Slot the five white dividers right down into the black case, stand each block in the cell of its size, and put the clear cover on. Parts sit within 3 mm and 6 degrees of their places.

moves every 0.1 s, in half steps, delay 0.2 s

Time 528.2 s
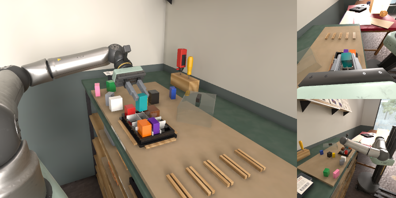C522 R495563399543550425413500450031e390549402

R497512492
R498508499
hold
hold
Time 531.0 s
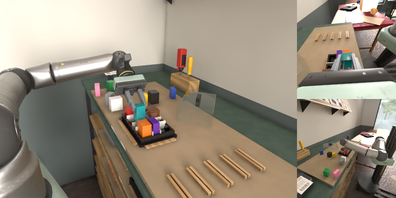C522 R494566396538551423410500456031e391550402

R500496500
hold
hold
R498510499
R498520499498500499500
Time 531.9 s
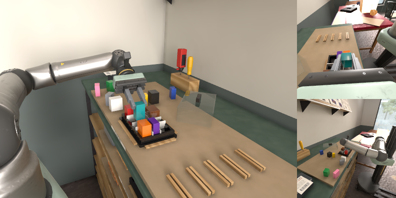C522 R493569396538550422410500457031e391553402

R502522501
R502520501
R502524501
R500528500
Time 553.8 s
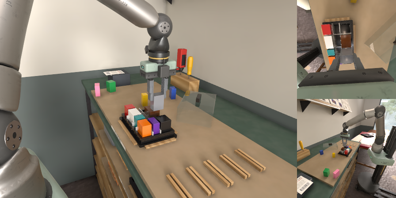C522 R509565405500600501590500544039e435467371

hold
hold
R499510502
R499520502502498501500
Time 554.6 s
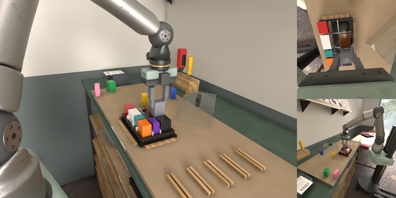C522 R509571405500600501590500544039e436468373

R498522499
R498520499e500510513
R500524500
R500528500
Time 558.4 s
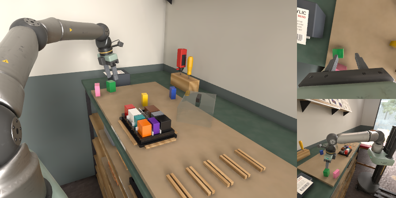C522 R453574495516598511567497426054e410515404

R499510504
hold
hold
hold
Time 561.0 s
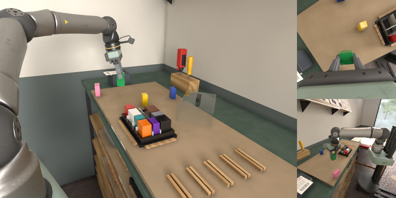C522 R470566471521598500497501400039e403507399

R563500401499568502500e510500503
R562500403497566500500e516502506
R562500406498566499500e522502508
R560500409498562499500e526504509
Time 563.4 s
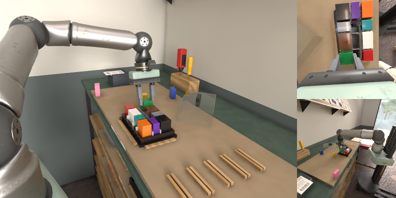C522 R499579425509598481410500456039e410512403

R500506500
hold
hold
R500500500500500500510
R500500500500500500509
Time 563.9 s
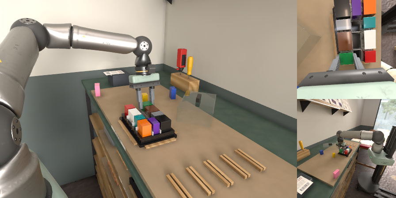C522 R499582425509598481410500456039e410514404

hold
hold
R500494500
R500484500
R502470504500498500500
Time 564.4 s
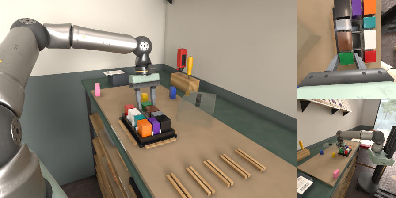C522 R499582425509598481410500456048e410513404

R506456508500496500503
R515460523501484498500
R528478545503468500500e526494504
R541494569503452500500e542504509
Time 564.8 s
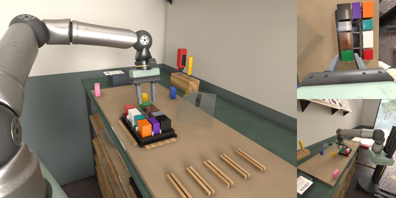C522 R500575427510598482411500454051e412509402

R554500588503440497500e553508511
R560500596502434494500e561512512
R562500600501430493500e566518512
R562500600501430490500e572520511
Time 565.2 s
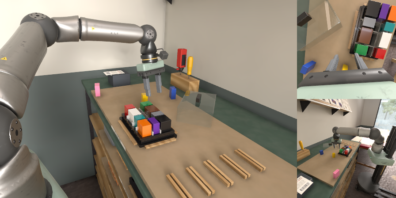C522 R508573441516598487431502427051e420510404

R562500600499430489500e579526509
R559500598496434489500e585532505
R554500591496440489500e587538500
R542502570496452489500
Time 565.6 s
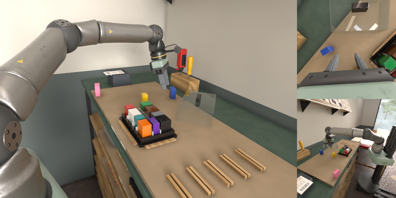C522 R523573465528596499485503401051e442517407

R528504545498468493500
R515508526501484496500
R507514511501494498500
R500514503
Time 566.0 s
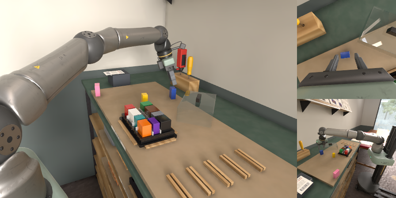C522 R532573479533594505516500401051e454523406

hold
hold
hold
R499516502501498498500
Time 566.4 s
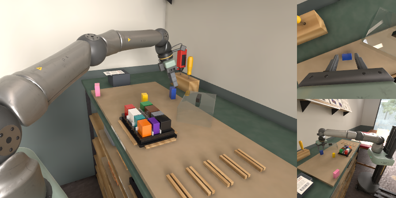C522 R532575479533594506517500401051e454524407

R497534500501494498500
R498540499
R501534498
R500522500
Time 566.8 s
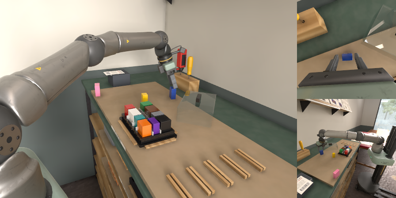C522 R531580479534594507520500402051e451525407

R499510502500500500460
R500502500500500500460
R500502500500500500463
hold
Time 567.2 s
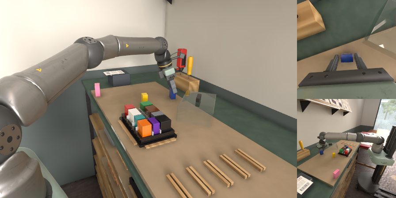C522 R532584479534594507520500402037e451527408

hold
R498490496
R493474489
R476444469500496500500
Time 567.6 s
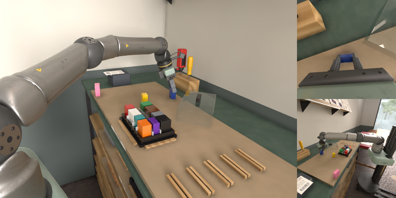C522 R531583479534594507520500402035e451526408

R460424445498492499500e411424490
R443420422498490499500e392412479
R435434407497490500500e388408465
R430462398497488500500e393416456
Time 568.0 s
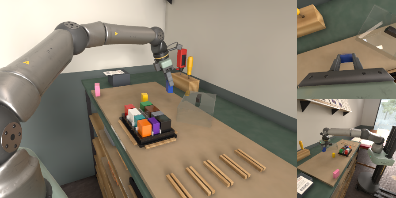C522 R523569468534594510525501403035e433510405

R430486398499488502500e402428448
R431498399499488502500e413434442
R430498398497488500500e421436435
R430498401498488499500e428440430
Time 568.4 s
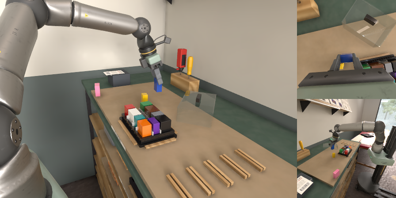C522 R508564445532594513534501406035e411493394

R435500407498488499500e439446430
R449502427497490500500e457460442
R465502449
R481508473499498502500
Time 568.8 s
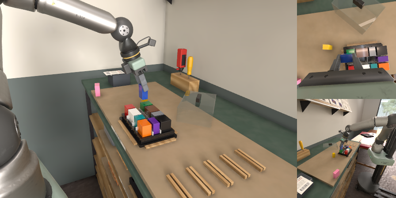C522 R495564427532594515542500409035e400483382

R494512492
R501510498
R500502500
hold
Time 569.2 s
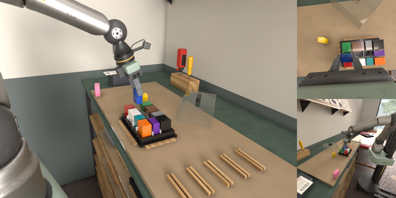C522 R491566422531594515543500410035e397479376

hold
R500510500
R497520500
R497526500
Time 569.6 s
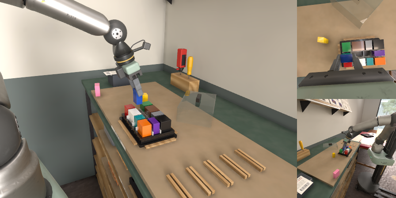C522 R491567422531594515543500410035e397479377

R500528500
R500528500
R500526500
R501522498e502508510
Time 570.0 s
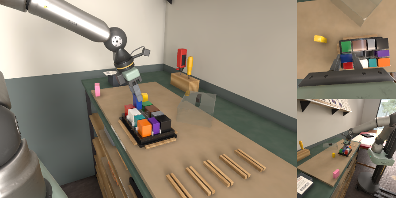C522 R491573422531594515543500410035e398481379

R501520498e501508508
R498524499e503506508
R500528500e505506510
R500524500e506506508
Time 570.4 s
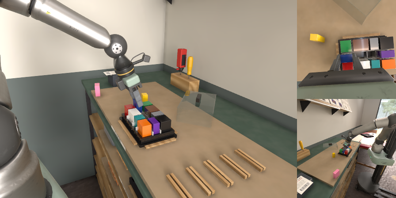C522 R491578422531594515543500410035e399482380

R500516500e503504505
hold
hold
hold
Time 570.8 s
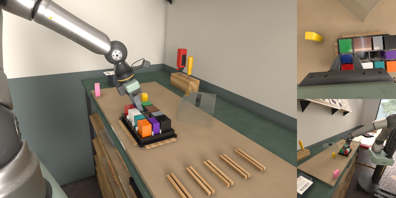C522 R491582422531594515543500410035e400483382

R500500500501500498510
R500500500501500498509
hold
hold
R500494500
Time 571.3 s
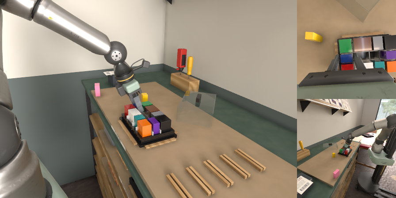C522 R491582422532594515543500410044e400483382

R500484500
R499470502499500502500
R499458504
R503462515499502504500
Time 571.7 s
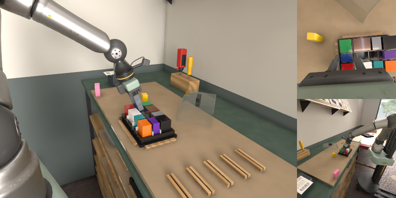C522 R491578422531594515543500410044e399482380

R507480538497506510500
R512496566494508519497e535538551
R514502588492512525500
R516502598489514528500
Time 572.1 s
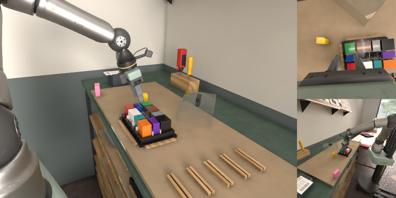C522 R492573431524596512540501408041e403486385

R516502598489514528500
R514502583490512523500
R510504559493508518500
R504510535498504511500
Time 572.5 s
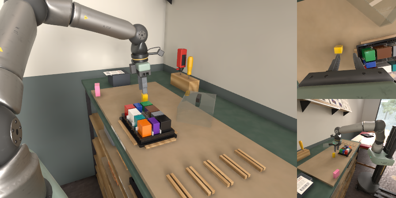C522 R495573450507600502531500405041e416495396

R503516515
R500512506
R500506503
R500502500
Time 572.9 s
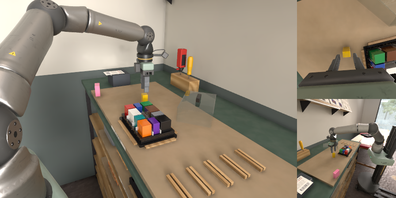C522 R496576456500600500528500404041e426501401

hold
hold
R498508499500502500500e493510505
R498518496500504500500
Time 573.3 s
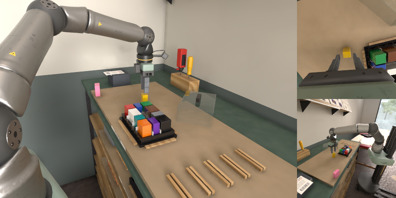C522 R496576456500600500528500404041e426501401

R498522499500504500500
R500518500
R500512500
R500508500
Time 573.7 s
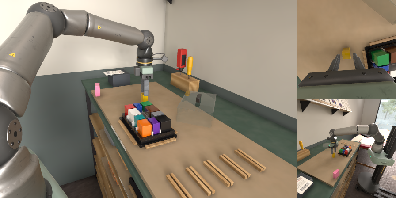C522 R496580456500600500526500403041e425503402

hold
hold
R500498500500500500460
hold
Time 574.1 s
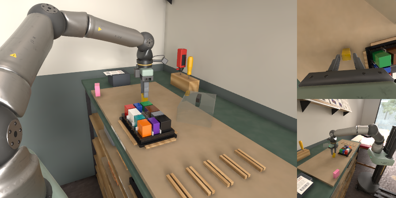C522 R496581456500600500526500403041e425504402

R500500500
hold
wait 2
R500490500
R500478497
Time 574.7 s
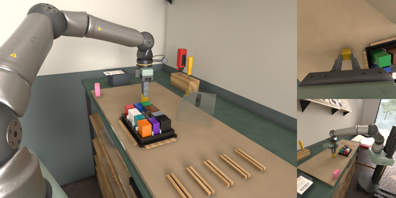C522 R496581456500600500526500403027e425504402

R500454484500498500500
R503432469500496500500
R505424441500494500500e483446467
R509432416500492500500e477442459
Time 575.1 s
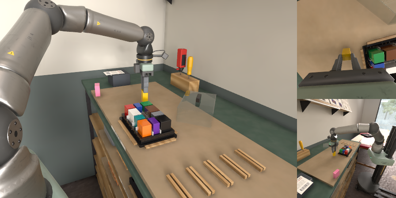C522 R496571452500600501527500404027e425497399

R508456399497490500500
R510480390497490500500
R511494388500490500500
R510498387500488500500e490454457
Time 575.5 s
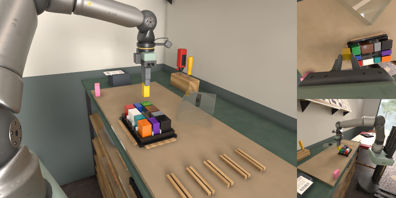C522 R498562434500600501533500406027e421487391

R509500392497488500500
R508502404497490500500
R507502427
R505502451498496499500
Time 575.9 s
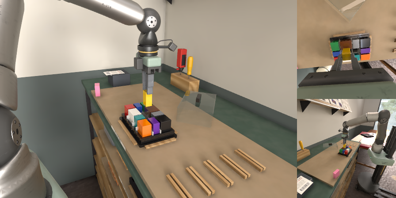C522 R500561410500600501541501409027e419476381

R501508477
R501512493
hold
R500502500
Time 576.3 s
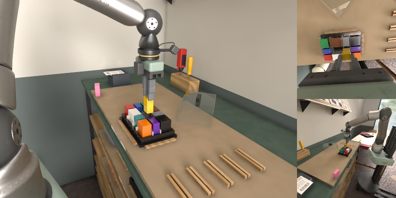C522 R501562401501600500543500410027e419472376

hold
hold
R500510500
R498520499500502503500e502510513
R499526502
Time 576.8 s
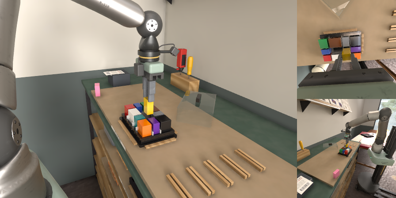C522 R501563401501600500543500410027e419472377

R500528500500500500500
R500528500
R500528500
R500524500
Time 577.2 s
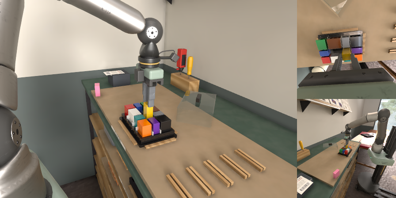C522 R501569401500600500543500410027e420474379

R500518500
R500518500
R500520500
R500516500
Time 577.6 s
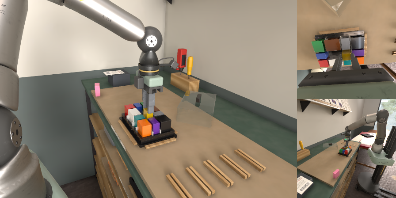C522 R500575401500600500543500410027e422476382

R500510500
hold
hold
R500500500
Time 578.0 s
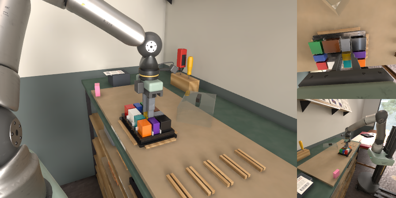C522 R500578401500600500543500410027e423477383

hold
R500500500500500500510
R500500500500500500509
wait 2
R500498500
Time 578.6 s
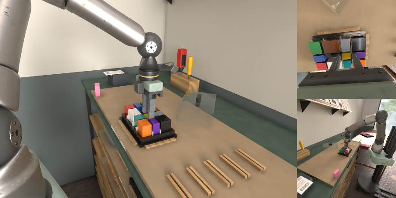C522 R500578401500600500543500410036e423477383

R499488502
R495478506e488496495
R482482521500502500500e477502499
R466492542500502500530e469508502
R447496568500504500500e458516506
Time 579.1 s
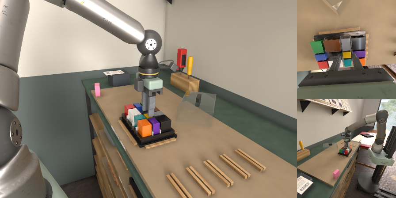C522 R500575401500600500543500410036e421476382

R434498586500506500500e451522511
R428500594500506500500e450526512
R427502595500506500500e456530512
R425502597500508500500e460532513
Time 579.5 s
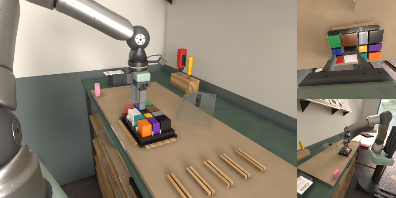C522 R487574418500600500539500408066e410481384

R425500597502508501500e463534516
R425500597502506501500e470536517
R425502597500506500500e476538519
R425500597500506500500e480540520
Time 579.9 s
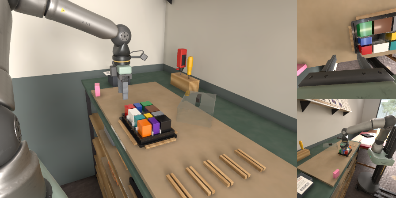C522 R471574440500600500534500406066e402489388

R427500595502506501500e488542524
R428502596503506500500e494544526
R428500596503506500500e502546528
R428500594502506501500e512548532
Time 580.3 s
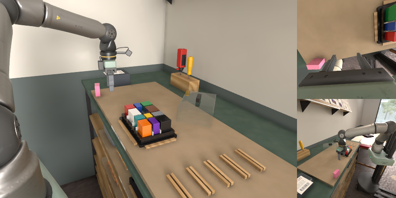C522 R456574459500600499530499405066e399496392

R433500587500506500500e521550534
R449502569500506500500
R467504548
R485508527
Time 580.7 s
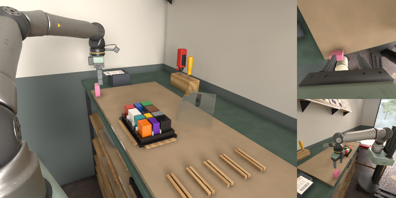C522 R440574479501600499525499403066e401508398

R495512509
R499510502
hold
hold
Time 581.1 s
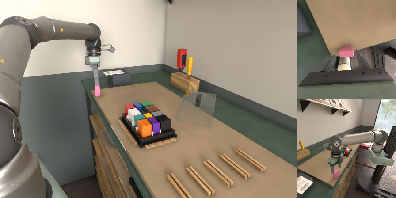C522 R435576486500600499524499403066e404512402

hold
R502508501
R502518501503502500500
R501522498
